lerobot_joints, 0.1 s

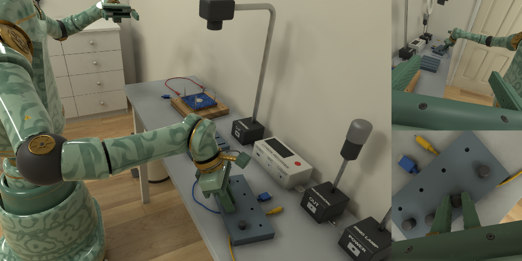R joints 37 68 -29 86 74 -84 -108, 529 -574 41, 35 -28 -89, -60 -80 1, 17. L joints 34 61 -7 115 -59 75 -74, 428 206 328, 7 -100 -7, -100 -7 7, 110. Torso joints 271. Base. Camera 258 -960 558, 33 76 -55, 92 -38 4
{"right_j1.pos": 37.1, "right_j2.pos": 67.7, "right_j3.pos": -28.7, "right_j4.pos": 86.4, "right_j5.pos": 74.4, "right_j6.pos": -83.6, "right_j7.pos": -108.4, "right_grip.pos": 15, "left_j1.pos": 33.6, "left_j2.pos": 60.9, "left_j3.pos": -6.7, "left_j4.pos": 115.1, "left_j5.pos": -59.3, "left_j6.pos": 75.2, "left_j7.pos": -74.1, "left_grip.pos": 100, "t1.pos": 271.4, "forward.pos": 0.0, "left.pos": 0.0, "turn_left.pos": 0.0}

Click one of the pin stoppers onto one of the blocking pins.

{"right_j1.pos": 37.7, "right_j2.pos": 68.4, "right_j3.pos": -28.5, "right_j4.pos": 87.4, "right_j5.pos": 75.6, "right_j6.pos": -85.0, "right_j7.pos": -107.7, "right_grip.pos": 0, "left_j1.pos": 33.5, "left_j2.pos": 60.9, "left_j3.pos": -6.6, "left_j4.pos": 115.1, "left_j5.pos": -59.3, "left_j6.pos": 75.2, "left_j7.pos": -74.1, "left_grip.pos": 100, "t1.pos": 271.4, "forward.pos": 0.0, "left.pos": 0.1, "turn_left.pos": 0.0}
